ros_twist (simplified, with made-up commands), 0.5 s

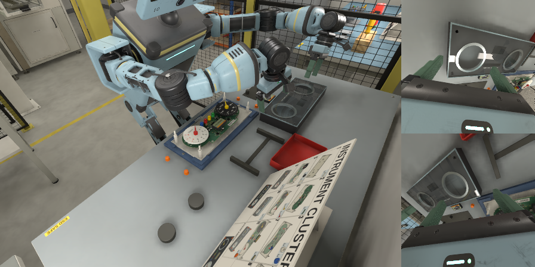R 592 48 113, 2 30 -95, -27 -92 -29, 110. L 619 354 86, 0 -35 -94, 0 -94 35, 110. Base. Camera 848 -611 596, -51 51 -69, 75 65 -6

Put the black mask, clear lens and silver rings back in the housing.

right_twist: {linear: {x: 0.052, y: 0.066, z: -0.038}, angular: {x: 0.09, y: -0.09, z: 0.50}}
right_gripper: {position: 0.110}
left_twist: {linear: {x: 0.000, y: 0.000, z: 0.000}, angular: {x: 0.00, y: 0.00, z: 0.00}}
left_gripper: {position: 0.110}
cmd_vel: {linear: {x: 0.000, y: 0.000}, angular: {z: 0.000}}
